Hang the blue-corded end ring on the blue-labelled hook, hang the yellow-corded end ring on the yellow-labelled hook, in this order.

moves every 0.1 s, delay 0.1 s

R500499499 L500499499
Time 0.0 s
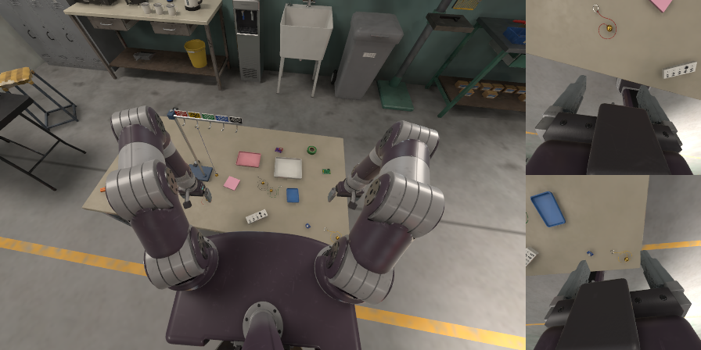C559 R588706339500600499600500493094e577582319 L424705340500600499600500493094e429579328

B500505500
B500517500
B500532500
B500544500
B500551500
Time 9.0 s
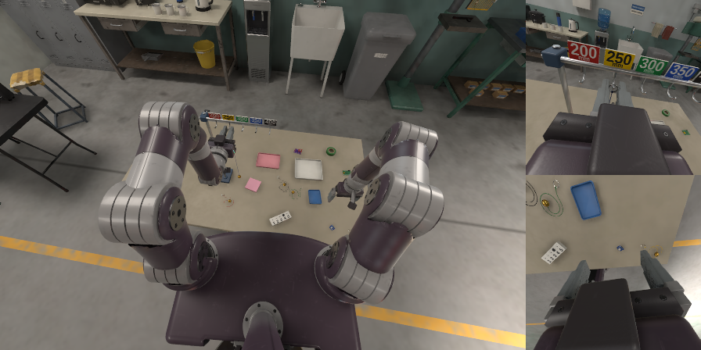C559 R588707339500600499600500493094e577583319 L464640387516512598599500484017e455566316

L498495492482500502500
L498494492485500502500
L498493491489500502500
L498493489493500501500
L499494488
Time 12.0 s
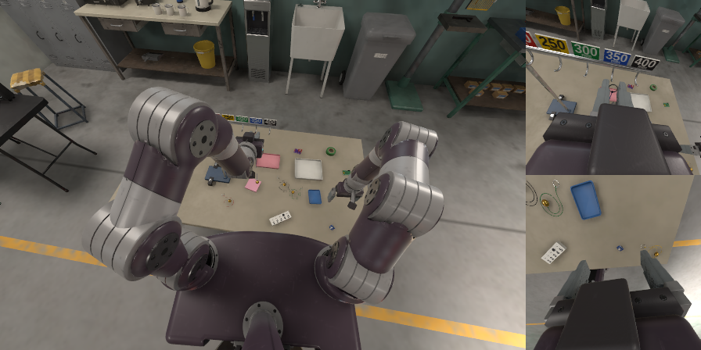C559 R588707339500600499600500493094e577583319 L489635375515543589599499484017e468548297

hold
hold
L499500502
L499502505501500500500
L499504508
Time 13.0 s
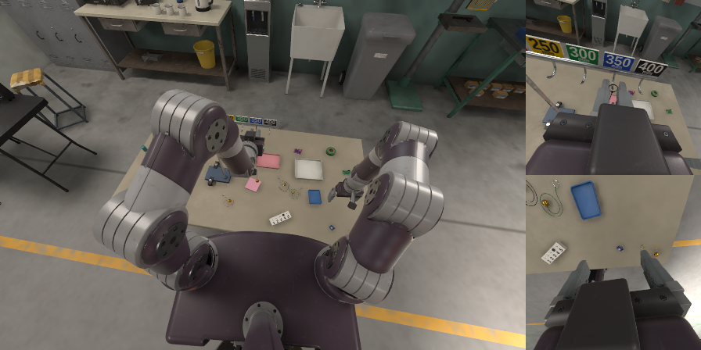C559 R588707339500600499600500493094e577583319 L490638381514537592599500485017e471553304

L500503505515500498500
L499502504516500498500
L499501503514500498500
L499501501511500498500
L499500499
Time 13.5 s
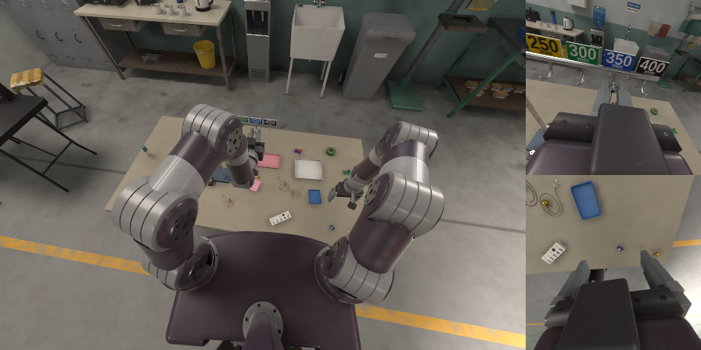C559 R588707339500600499600500493094e577583319 L490640385515510598599500485017e475566312

hold
hold
hold
hold
hold
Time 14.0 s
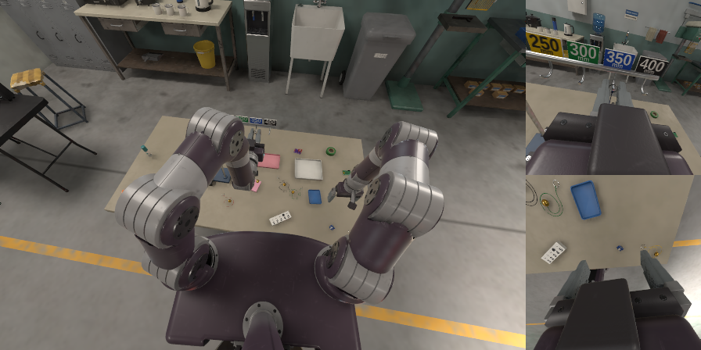C559 R588707339500600499600500493094e577583319 L490640385515507599599500484017e476569314

hold
hold
hold
hold
hold
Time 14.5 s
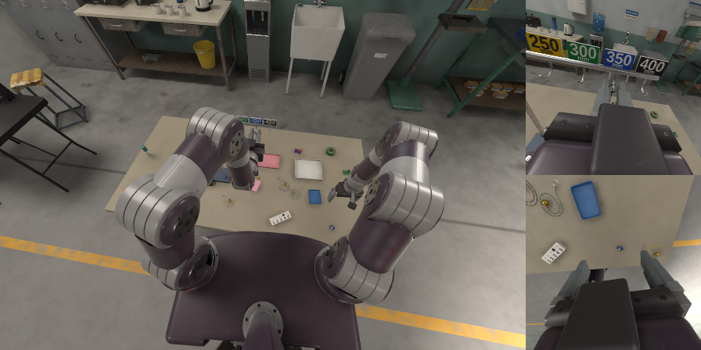C559 R588707339500600499600500493094e577583319 L490640385515507599599500484017e476569314

hold
hold
hold
hold
hold
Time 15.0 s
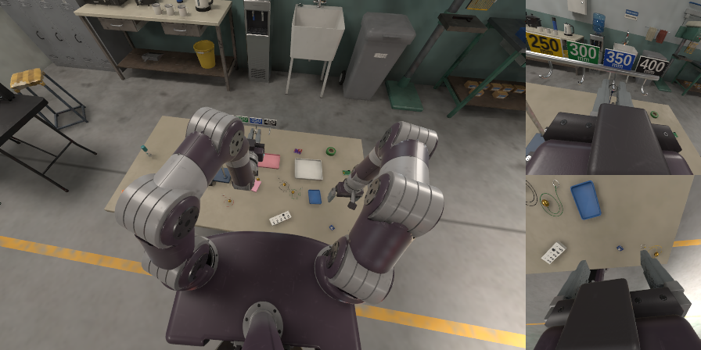C559 R588707339500600499600500493094e577583319 L490640385515507599599500484017e476569314

hold
hold
hold
hold
hold
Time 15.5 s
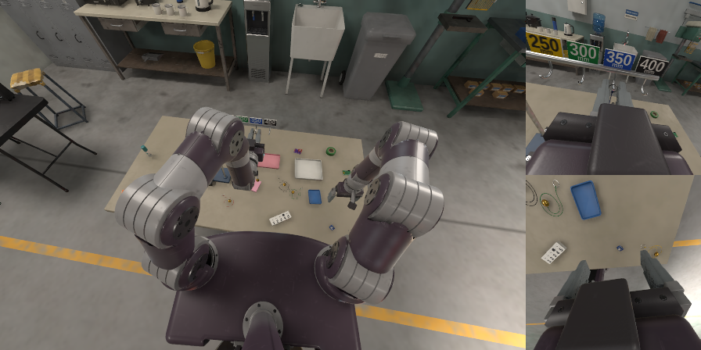C559 R588707339500600499600500493094e577583319 L490640385515507599599500484017e476569314

hold
hold
hold
hold
hold
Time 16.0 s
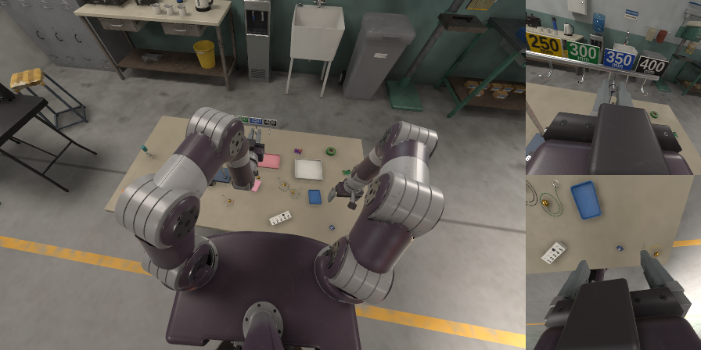C559 R588707339500600499600500493094e577583319 L490640385515507599599500484017e476569314

hold
hold
hold
hold
hold
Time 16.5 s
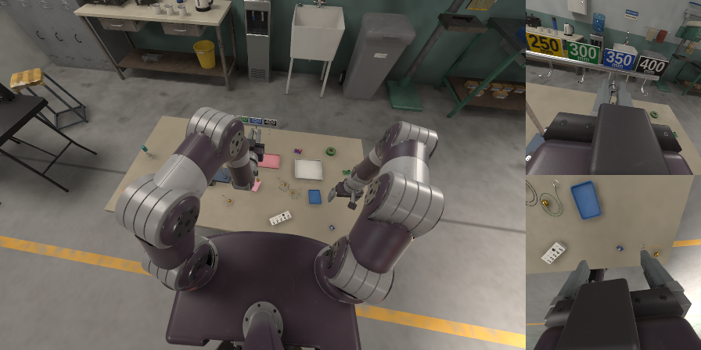C559 R588707339500600499600500493094e577583319 L490640385515507599599500484017e476569314

hold
hold
hold
hold
hold
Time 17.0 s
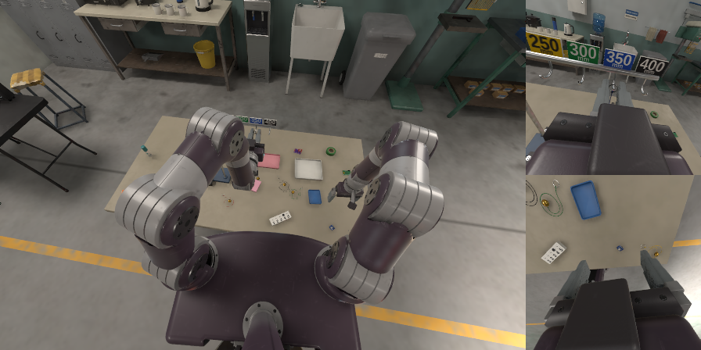C559 R588707339500600499600500493094e577583319 L490640385515507599599500484017e476569314

hold
hold
hold
hold
hold
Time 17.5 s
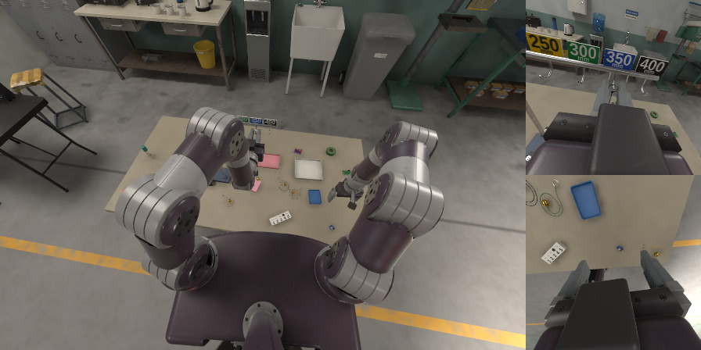C559 R588707339500600499600500493094e577583319 L490640385515507599599500484017e476569314

hold
hold
hold
hold
hold
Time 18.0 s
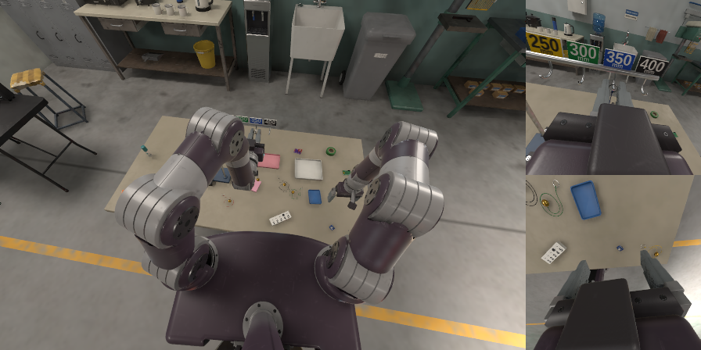C559 R588707339500600499600500493094e577583319 L490640385515507599599500484017e476569314

hold
hold
hold
hold
hold
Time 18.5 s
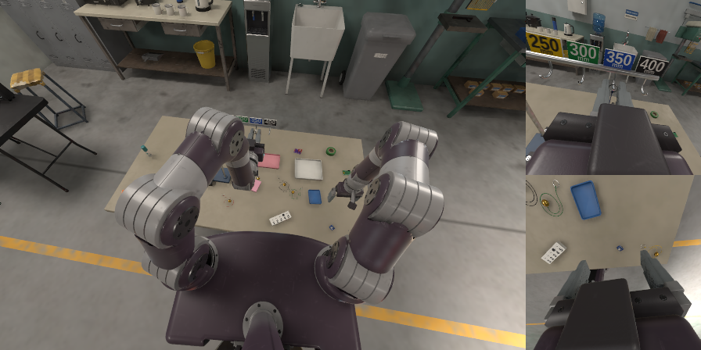C559 R588707339500600499600500493094e577583319 L490640385515507599599500484017e476569314

hold
hold
hold
hold
hold
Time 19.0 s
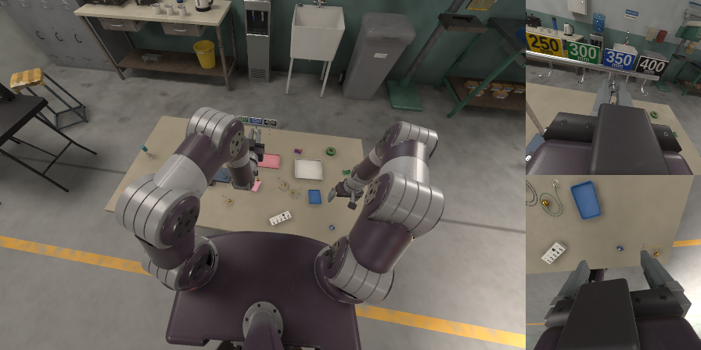C559 R588707339500600499600500493094e577583319 L490640385515507599599500484017e476569314

hold
hold
hold
hold
hold
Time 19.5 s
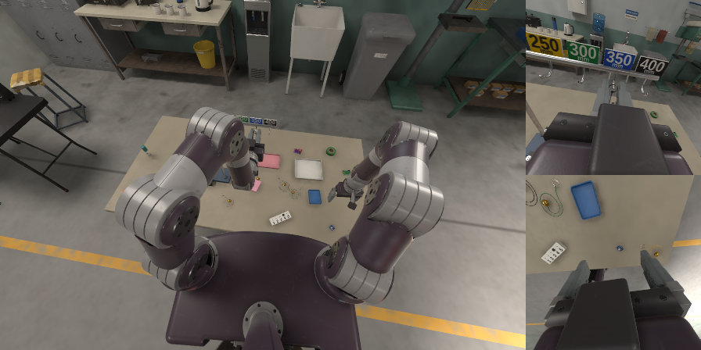C559 R588707339500600499600500493094e577583319 L490640385515507599599500484017e476569314

hold
hold
hold
hold
hold
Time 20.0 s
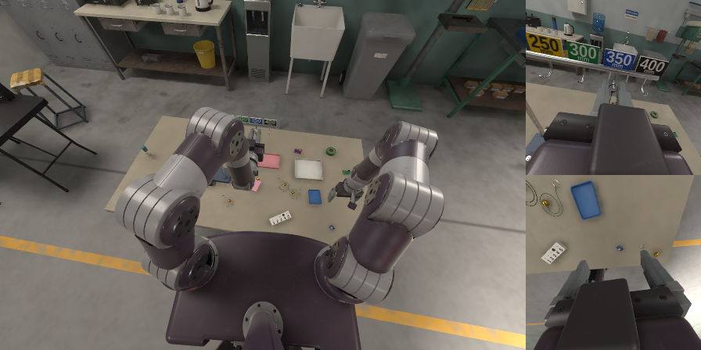C559 R588707339500600499600500493094e577583319 L490640385515507599599500484017e476569314

hold
hold
hold
hold
hold
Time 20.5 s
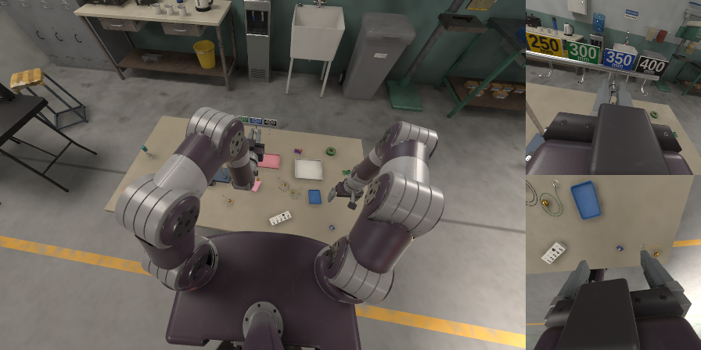C559 R588707339500600499600500493094e577583319 L490640385515507599599500484017e476569314

hold
hold
hold
hold
hold
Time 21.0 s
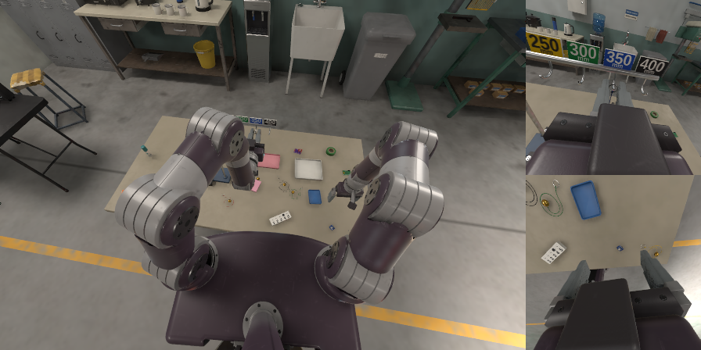C559 R588707339500600499600500493094e577583319 L490640385515507599599500484017e476569314

hold
hold
hold
hold
hold
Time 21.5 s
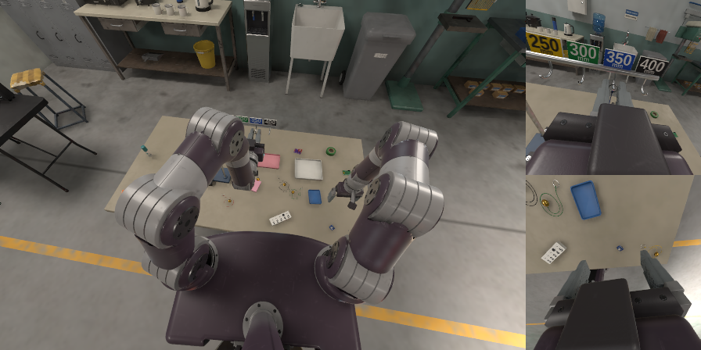C559 R588707339500600499600500493094e577583319 L490640385515507599599500484017e476569314

hold
hold
hold
hold
L499499498503501499500
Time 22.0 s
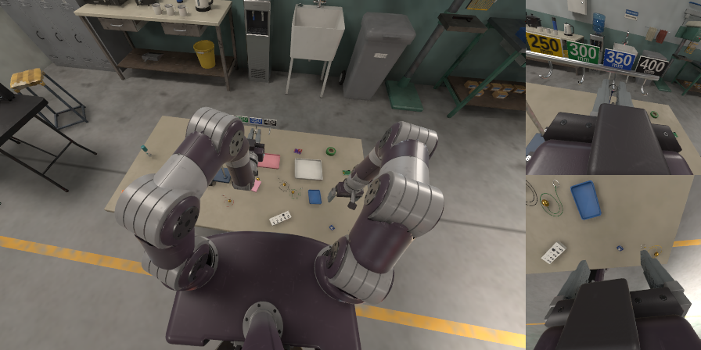C559 R588707339500600499600500493094e577583319 L490640385515507599599500484017e476569314

L499500498504501499519
hold
L498500499501500500500
hold
hold
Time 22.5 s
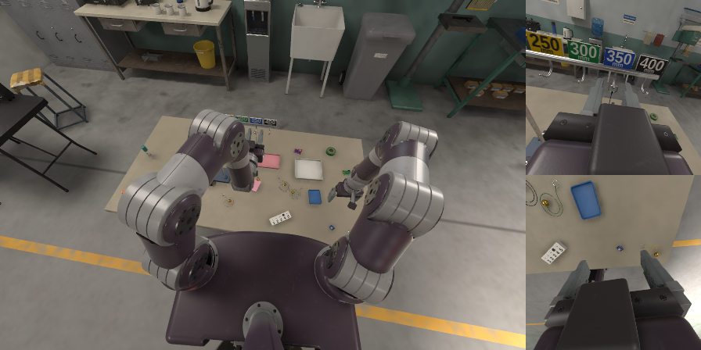C559 R588707339500600499600500493094e577583319 L490640385516503599599500484036e476571315

hold
R500500498500499500460 L499499498
R502502497500497500460 L499499496
R507507493499493500460 L497499490
R513513488499488500478 L494499485
